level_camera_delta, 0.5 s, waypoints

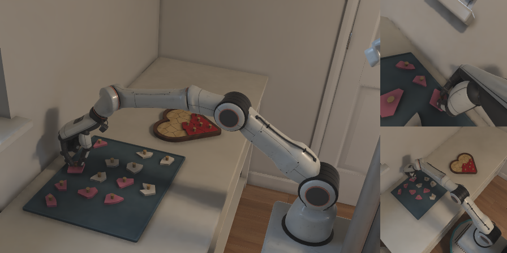R -342 944 1313, -1 100 -1, -100 -1 0, 0, tips 21 52 176, 23 83 178, 9 63 99, -14 57 87, -30 57 78. Base. Camera 1775, 4 50 86, 100 -7 0

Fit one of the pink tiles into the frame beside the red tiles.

R499470500500499500500t500504499i501495499m500500496r500501498l499501500 B500500500
